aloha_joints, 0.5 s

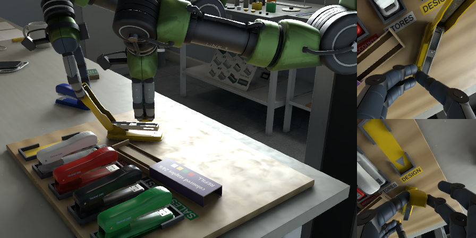R joints 14 19 95 42 -107 122, 551 -262 869, -16 6 -99, -46 -89 2, 30, tips 0 -17 144, 12 41 147, -12 18 150. L joints -33 23 82 49 -101 99, 465 -145 835, -7 -11 -99, -56 -82 13, 0, tips 0 6 145, 12 -8 146, -12 -8 147. Torso joints 588. Camera 873 525 1160, -54 -74 -40, -80 59 -1
[-0.571, 0.399, 1.423, 0.852, -1.758, 1.735, 0.00, 0.000, 0.006, 0.145, 0.012, -0.008, 0.146, -0.012, -0.008, 0.147, 0.241, 0.328, 1.661, 0.733, -1.867, 2.131, 0.24, 0.000, -0.017, 0.144, 0.012, 0.041, 0.147, -0.012, 0.018, 0.150, 0.588]

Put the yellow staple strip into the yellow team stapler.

[-0.603, 0.452, 1.292, 0.892, -1.813, 1.590, 0.00, 0.000, -0.001, 0.142, 0.012, -0.002, 0.144, -0.012, -0.001, 0.144, 0.241, 0.328, 1.661, 0.733, -1.866, 2.130, 0.12, 0.000, -0.011, 0.143, 0.012, 0.041, 0.147, -0.012, 0.004, 0.145, 0.588]
